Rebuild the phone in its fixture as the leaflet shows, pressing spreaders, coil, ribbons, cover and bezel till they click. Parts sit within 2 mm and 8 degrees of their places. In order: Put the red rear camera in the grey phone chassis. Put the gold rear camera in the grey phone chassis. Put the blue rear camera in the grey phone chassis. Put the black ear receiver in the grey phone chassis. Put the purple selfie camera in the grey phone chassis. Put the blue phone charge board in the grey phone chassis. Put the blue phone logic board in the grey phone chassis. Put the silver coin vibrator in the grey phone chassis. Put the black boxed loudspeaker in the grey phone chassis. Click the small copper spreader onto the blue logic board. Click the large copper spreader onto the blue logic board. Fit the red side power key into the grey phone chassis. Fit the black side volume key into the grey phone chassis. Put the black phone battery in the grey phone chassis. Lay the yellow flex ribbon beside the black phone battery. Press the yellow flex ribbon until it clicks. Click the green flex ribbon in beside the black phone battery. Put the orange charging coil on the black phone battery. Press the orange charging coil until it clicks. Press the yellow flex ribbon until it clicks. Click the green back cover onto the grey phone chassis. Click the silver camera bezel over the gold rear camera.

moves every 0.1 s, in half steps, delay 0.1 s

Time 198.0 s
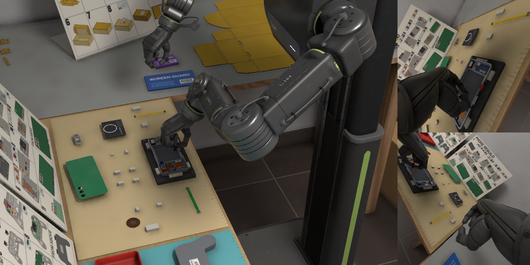C538 R470737642500600500422500437001t514529591i515550592m505536562r492534555l482533550e516665721 L485759575506598482600495501000t514469591i516454592m506464560r492466553l482467548e518684516

L511510497e453436565
R505498497 L506512495
L504514495498496499500
L503510497
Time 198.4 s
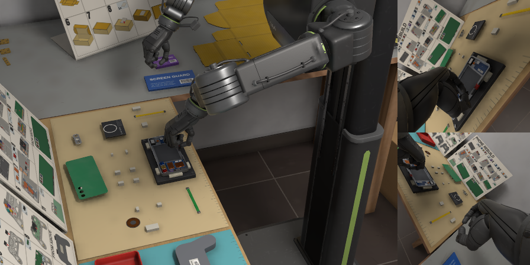C538 R470737642500600500422499437001t514529591i515550592m505536562r492534555l482533550e516665721 L487761575507598479599496514000t514469591i516454592m506464560r492466553l482467548e512677523

hold
hold
hold
hold
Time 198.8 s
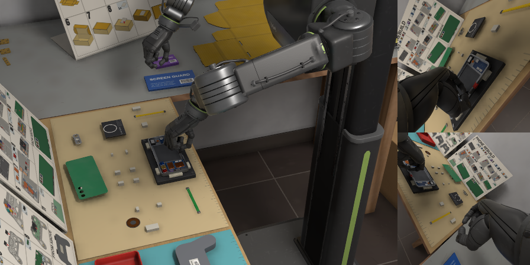C538 R470737642500600500422499437001t514529591i515550592m505536562r492534555l482533550e516665721 L487762575507597479599496515000t514469591i516454592m506464560r492466553l482467548e512677524

hold
L501502496503500499500
L501504496504500499500
hold
L503502499504500501500
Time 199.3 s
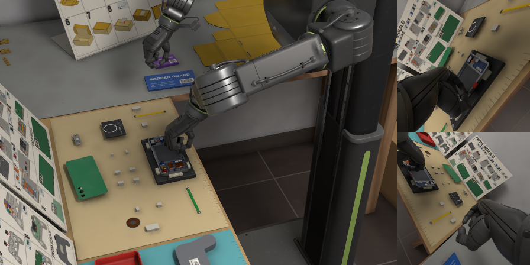C538 R470737642500600500422499437001t514529591i515550592m505536562r492534555l482533550e516665721 L487763575508598480599495515000t514469591i516454592m506464560r492466553l482467548e512678523

L504502499
hold
L506500500500498500500
L506498500500494500500
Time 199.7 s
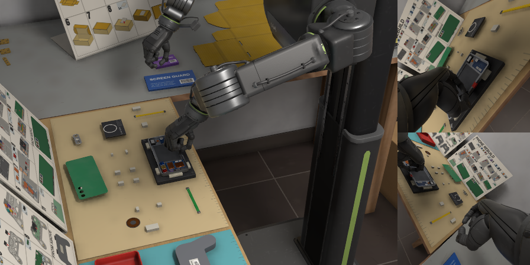C538 R470737642500600500422499437001t514529591i515550592m505536562r492534555l482533550e516665721 L487763575507598481599495515000t514469591i516454592m506464560r492466553l482467548e513678523

L506498502500488500500e494496513
L503498503500482500500e490490520
L501498503500474500500e483480534
L501498503502468501500e482476538
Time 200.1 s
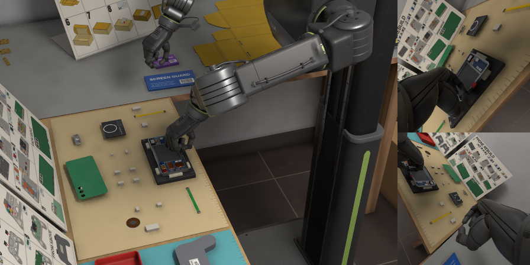C538 R470737642500600500422499437001t514529591i515550592m505536562r492534555l482533550e516665721 L488763575509598482597495522000t514469591i516454592m506464560r492466553l482467548e511677525

L500498500510466503500
L503498499519468506500e501498496
L503498497531476510500
L504498495538486514500
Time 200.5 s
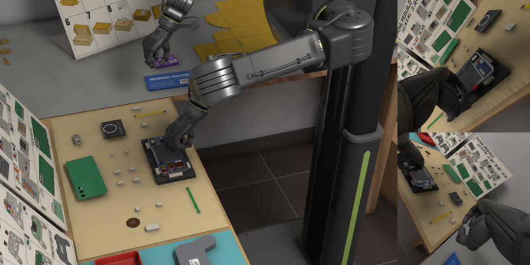C538 R470737642500600500422499437001t514529591i515550592m505536562r492534555l482533550e516665721 L488763576510599490592495539000t514469591i516454592m506464560r492466553l482467548e511676526

L504498495543500516500
L504498495545510516500e538508424
L504498495542516513500
L504500495534518511500e542512433
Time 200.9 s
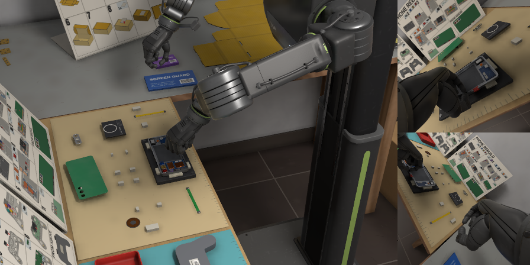C538 R470737642500600500422499437001t514529591i515550592m505536562r492534555l482533550e516665721 L487763576502599514592493538000t514469591i516454592m506464560r492466553l482467548e516677515

L502500494526520510500e543522442
L503500497517516512500
L505500497508500513500
L504500499502484513500
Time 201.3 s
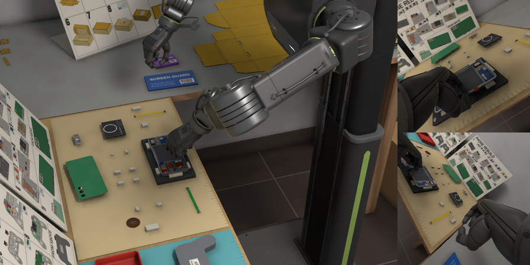C538 R470737642500600500422499437001t514529591i515550592m505536562r492534555l482533550e516665721 L487763576498596528596494528000t514469591i516454592m506464560r492466553l482467548e522680507

L504502499493482508500
L502502501485490502500
L502502501482498497500
L500502500482500497500
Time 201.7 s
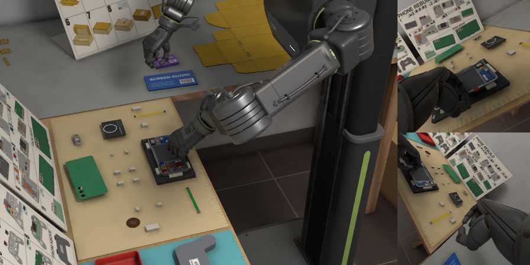C538 R470737642500600500422499437001t514529591i515550592m505536562r492534555l482533550e516665721 L488764576492597523594499535000t514469591i516454592m506464560r492466553l482467548e521683510

L502500501487500496500
hold
hold
hold
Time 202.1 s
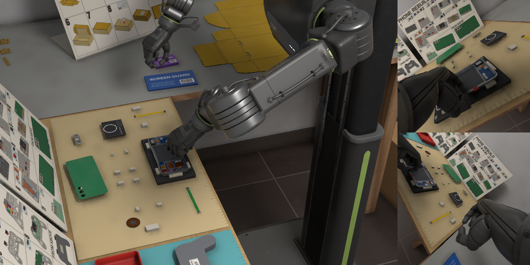C538 R470737642500600500422499437001t514529591i515550592m505536562r492534555l482533550e516665721 L488764576495599516594499535000t514469591i516454592m506464560r492466553l482467548e519683512

hold
Lt500499500i500501500
Lt500499500i500501500
Lt500501500i500499500
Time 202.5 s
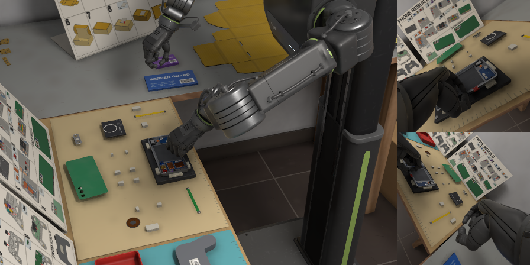C538 R470737642500600500422499437001t514529591i515550592m505536562r492534555l482533550e516665721 L488764576495599516594499535000t514469591i516454592m506464560r492466553l482467548e519683512

Lt500502500i500498500
hold
Lt500501500i499498500m500500501r500500501l500500501
L503494497m500500502r500500502
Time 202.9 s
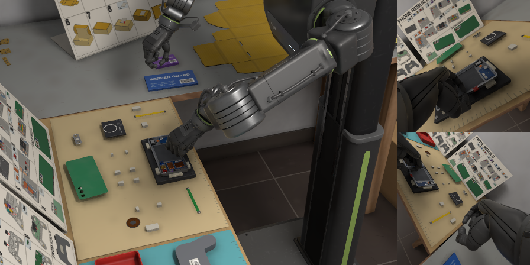C538 R470737642500600500422499437001t514529591i515550592m505536562r492534555l482533550e516665721 L488764576495599516594499535000t514471591i515452592m506464560r492466553l482467548e519683512

L503486497l500500501
L504476495494500498500m500500502l500500501
L504468493483500495500r500500501
L504466493475500492500e475464526
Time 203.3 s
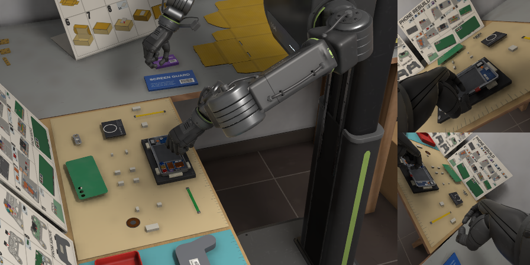C538 R470737642500600500422499437001t514529591i515550592m505536562r492534555l482533550e516665721 L488761575496599513594499535001t514471591i515451592m506464562r492466555l482467549e519681512

L502468492473500492500e472458529
L504476495479500493500
L504486495
L503492497494500498500
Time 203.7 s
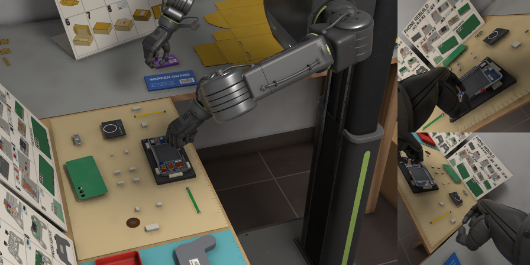C538 R470737642500600500422499437001t514529591i515550592m505536562r492534555l482533550e516665721 L488756574500600501594500535001t514471591i515451592m506464562r492466555l482467549e515675516

hold
L503498499
hold
R501500498t500498500i500502500 L503500497
R493506489500504500500t500492500i499508499 L506496487500504500500e499480496
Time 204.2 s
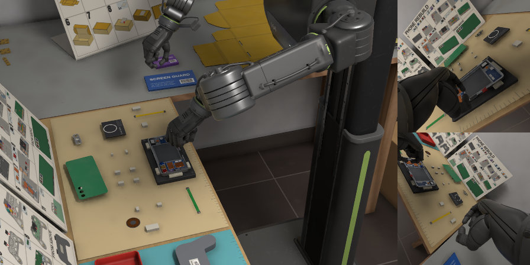C538 R470737642500600500422499437001t514529591i515550592m505536562r492534555l482533550e516665721 L488756574500600500594500535001t514471591i515451592m506464562r492466555l482467549e515675516

R481512475500506500500t499487499i498513499 L511492470500506500500e502462486
R459524456500514500500t499484500i498516499 L519482445500510500500e516450461
R441534440502518501500t499485504i499517505 L526474422500516500500
R426544422502524501500t499488505i499512506 L535468400500520500500
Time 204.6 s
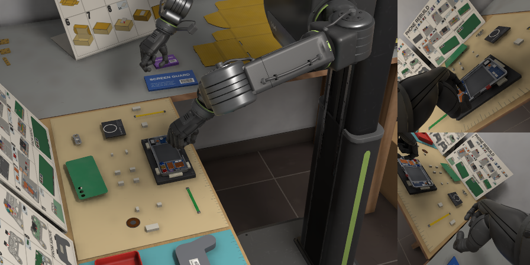C538 R466739638500600500419500441024t513514591i513566592m505536562r492534555l482533550e505665715 L490755569500600500595500532001t514471591i515451592m506464562r492466555l482467549e517668511

R418550414502528501500 L542464387500522500500
R415550409500528500500t500496502 L545462382501524498500e621466374
R417550409499528502500t500498501e411534384 L543462382501524498500e654486370
R421548412499528502500e424536382 L543462383500524500500e676502379
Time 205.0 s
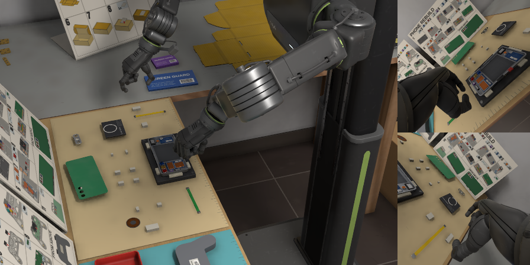C538 R452748624501600501412501453038t513504596i513575597m505536562r492534555l482533550e488669698 L496749550500600500598500519001t514471591i515451592m506464562r492466555l482467549e535662491

R424542415499526502500e437534386 L541462383500524500500e695508400
R439536433499522502500e456530407 L541462383500524500500e701510420
R457528451499516502500 L542462385500524500500e703512448
R477516474 L538462390499524502500e687512472
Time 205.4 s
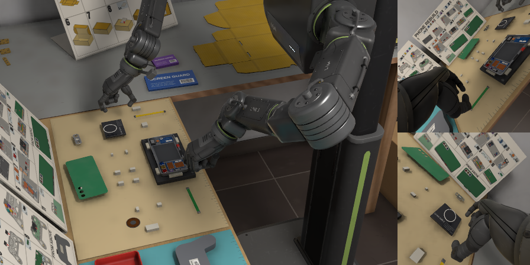C538 R440755611501600501406501466039t513504596i513575597m505536562r492534555l482533550e480674682 L503743531501600500600499505001t514471591i515451592m506464562r492466555l482467549e568663476

R489508488 L535466400499522502500e660512491
L529474421499516502500e617508501
L522480444499512502500e580506506
L513488466e542504505
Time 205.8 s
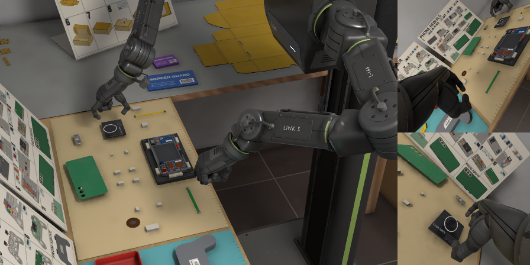C538 R438757608501600500405501469039t513504596i513575597m505536562r492534555l482533550e479675679 L508738515500600500600500494001t514471591i515451592m506464562r492466555l482467549e591665476

Le520502502
hold
hold
hold
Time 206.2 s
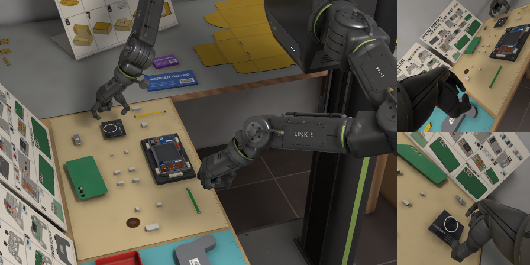C538 R438757608501600500405501469039t513504596i513575597m505536562r492534555l482533550e479675679 L509737512500600500600500491001t514471591i515451592m506464562r492466555l482467549e594665476

hold
hold
R501498503 L503500505
R501498504
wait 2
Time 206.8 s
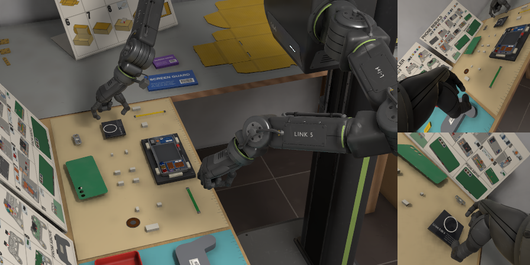C538 R438757608501600500405501469039t513504596i513575597m505536562r492534555l482533550e479675679 L509737512500600500600500492001t514471591i515451592m506464562r492466555l482467549e594665476

hold
R504512495500502500500
R506526487498504499500
R508538482498504499500
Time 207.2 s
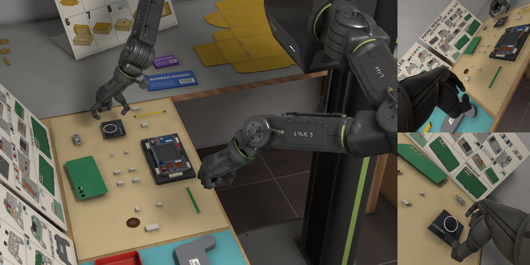C538 R438758608501600500405501469039t513504596i513575597m505536562r492534555l482533550e479676678 L509737512500600500600500492001t514471591i515451592m506464562r492466555l482467549e594665476

R508542482498504499500
R506538487
R504528495
R503516499
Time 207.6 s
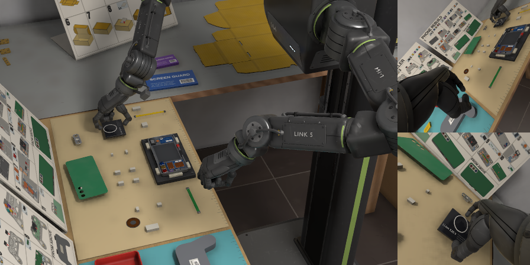C538 R439765605501600500404501471039t513504596i513575597m505536562r492534555l482533550e479681675 L509737512500600500600500492001t514471591i515451592m506464562r492466555l482467549e594665476

hold
hold
hold
Rt500503497i500497497
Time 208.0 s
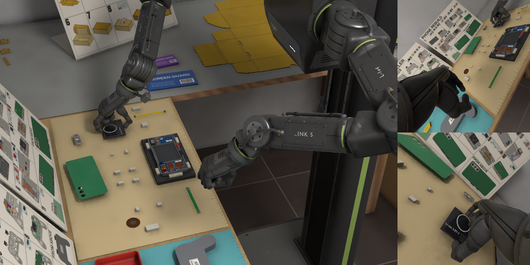C538 R439766605501600499404501471039t513504596i513575597m505536562r492534555l482533550e479682674 L509737512500600500600500492001t514471591i515451592m506464562r492466555l482467549e594665476

Rt500501499i500495494
Ri500495495
Rt500503501i501498502
Rt500508500i501496504m500500498r500500498l500500498
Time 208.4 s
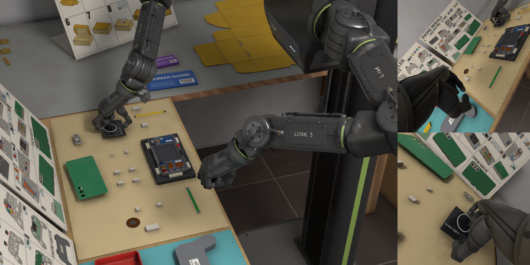C538 R439766605501600499404501471037t513504595i513572593m505536562r492534555l482533550e479682674 L509737512500600500600500492001t514471591i515451592m506464562r492466555l482467549e594665476

Rm500500497
R501498503t500507499i500494500r500500498
R501492503m500500497r500500498l501500498
R501486503r500500498
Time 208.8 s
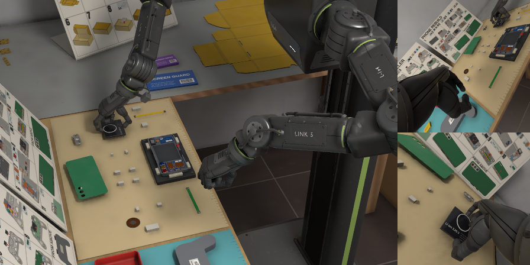C538 R439766605501600499404501471035t513507595i513572596m505536559r492534553l482533548e479681675 L509737512500600500600500492001t514471591i515451592m506464562r492466555l482467549e594665476

R502480501m500500497r500500498l501500498
R504480501
R502484501i501495499m500500497r500500498l500500498
R502490501
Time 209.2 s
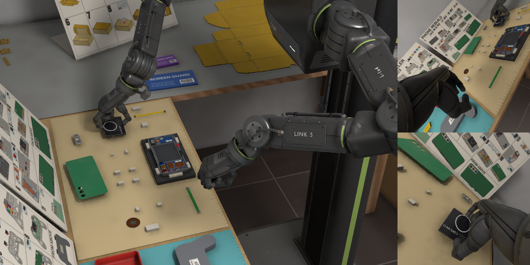C538 R439763605501600499404501471033t512507595i513571596m505536556r492534551l483533545e479680676 L509737512500600500600500492001t514471591i515451592m506464562r492466555l482467549e594665476

hold
Rm500501498r500501498l500501499
hold
hold
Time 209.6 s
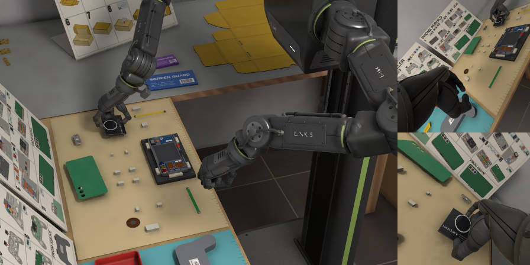C538 R439762605501600499404501471034t512507595i513570596m505537553r492535548l482534544e479680676 L509737512500600500600500492001t514471591i515451592m506464562r492466555l482467549e594665476

R506482500
R514468494m500501500r499501499l500501499
R539466475501500503500e493484489
R564474455503500503500
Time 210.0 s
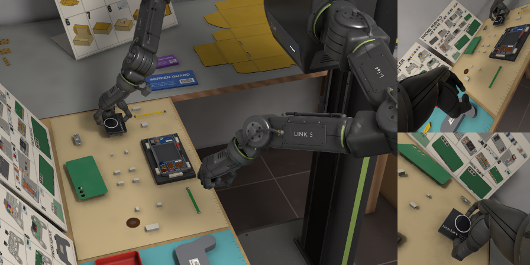C538 R441759604501600500404501471034t512507595i513570596m505538553r491535548l482535543e479678676 L509737512500600500600500492001t514471591i515451592m506464562r492466555l482467549e594665476

R582486438505500504500
R591494430506500502500
R594496429506502502500e489520429
R598496428506502502500e491520422
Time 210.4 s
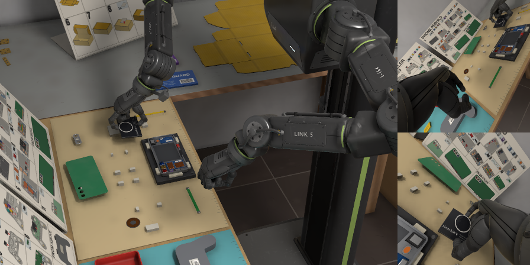C538 R455757593499600503404500472034t512507595i513570596m505538553r491535547l482535543e477680668 L509737512500600500600500492001t514471591i515451592m506464562r492466555l482467549e594665476

R600496429505500504500e491510409 L501498503
R599496430507500504500e490492392
R592498434t502506500r500501499e491474380
R579500443506500502500e496466386
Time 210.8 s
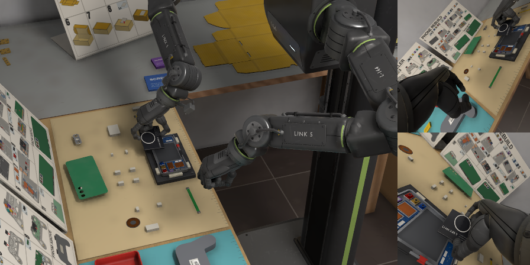C538 R471757581497600506404499472034t513507595i513570596m505538553r491536547l482535543e475680651 L509737512500600500600500492001t514471591i515451592m506464562r492466555l482467549e593665476

R552506460504500501500e502482419
R527512481e504496453
R509516497
R503514503
